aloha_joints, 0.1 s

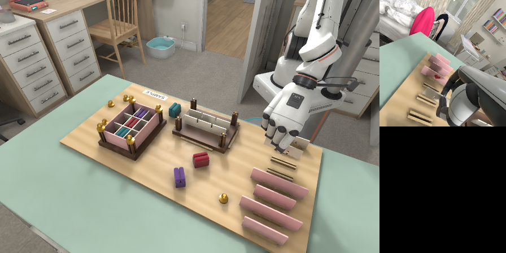R joints -51 -1 125 -36 26 34, 416 397 82, 2 -1 -100, 83 56 1, 0, tips 24 56 154, 26 76 156, 9 64 89, -14 61 79, -31 59 73. Torso joints 393. Camera 853 740 632, -25 -67 -70, -94 35 1
[-0.882, -0.016, 2.175, -0.632, 0.458, 0.587, 0.00, 0.024, 0.056, 0.154, 0.026, 0.076, 0.156, 0.009, 0.064, 0.089, -0.014, 0.061, 0.079, -0.031, 0.059, 0.073, 0.393]

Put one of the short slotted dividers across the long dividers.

[-0.893, -0.031, 2.144, -0.800, 0.607, 0.751, 0.00, 0.026, 0.062, 0.151, 0.028, 0.070, 0.153, 0.009, 0.064, 0.089, -0.014, 0.061, 0.079, -0.030, 0.059, 0.073, 0.393]
